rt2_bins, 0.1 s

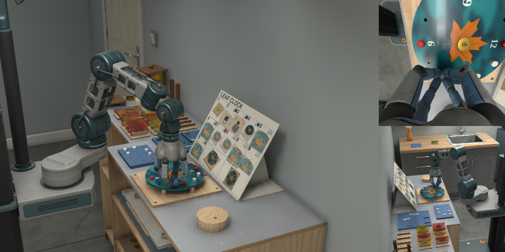R 399 -224 53, 0 0 -100, 72 -69 0, 12, tips 0 -15 157, 16 0 157, 0 16 157, -15 0 158. Base. Camera -140 -1639 871, 37 85 -38, 92 -39 0

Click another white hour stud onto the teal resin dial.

0 128 128 128 128 128 128 229 128 127 128 128 128 128 128 128 128 128 128 128 128 128 128
